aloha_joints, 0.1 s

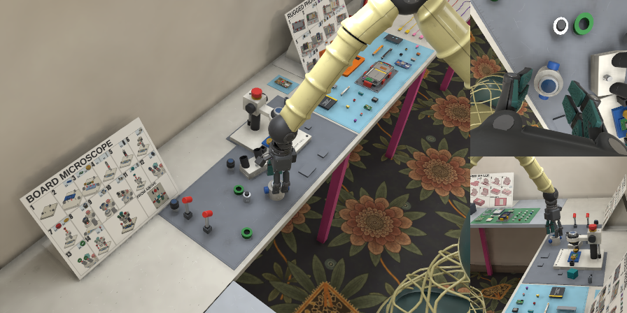R joints 133 11 16 106 -36 -34 13, 728 -171 73, 0 0 -100, 36 -93 0, 68. Torso joints 578. Camera 677 793 1204, 13 -67 -73, -98 -20 0
[2.318, 0.199, 0.275, 1.847, -0.631, -0.600, 0.220, 0.61, 0.578]

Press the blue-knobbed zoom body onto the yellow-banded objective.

[2.287, 0.189, 0.266, 1.841, -0.639, -0.568, 0.218, 0.61, 0.578]
